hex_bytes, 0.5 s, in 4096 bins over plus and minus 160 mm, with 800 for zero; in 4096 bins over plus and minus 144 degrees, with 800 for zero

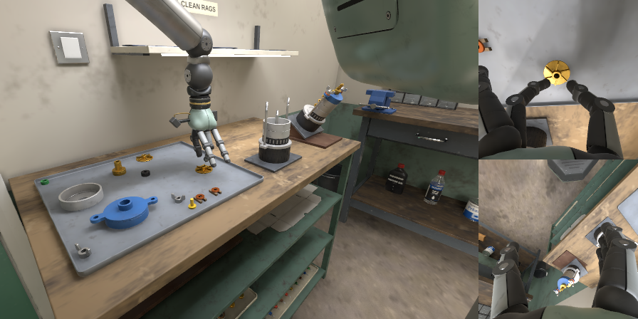R 393 -19 608, 0 100 0, -100 0 -1, 126, tips 0 -75 145, 23 74 147, 0 74 147, -23 74 147. L -109 287 687, 0 100 -1, -60 1 80, 25, tips 0 23 145, 23 -102 129, 0 -20 147, -23 -103 129. Base. Camera 343, 1 40 92, 100 -2 0

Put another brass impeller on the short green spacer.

8008008008008008000008008008008008008008008008008008008008077C79977FB8007DCCB5800800800800800800800800800800800800800800800
